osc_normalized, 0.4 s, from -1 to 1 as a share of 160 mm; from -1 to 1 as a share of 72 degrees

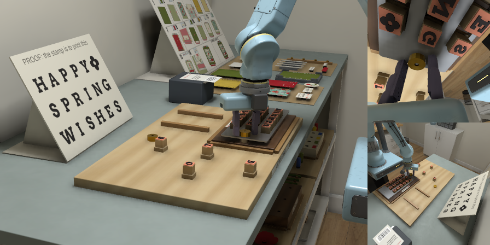R 411 61 882, -1 0 -100, -82 -57 0, 34. Camera 135 1246 1287, 34 -89 -31, -93 -36 2

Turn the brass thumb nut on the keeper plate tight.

[0.068, -0.039, -0.004, 0.005, -0.005, 0.618, 0.04]
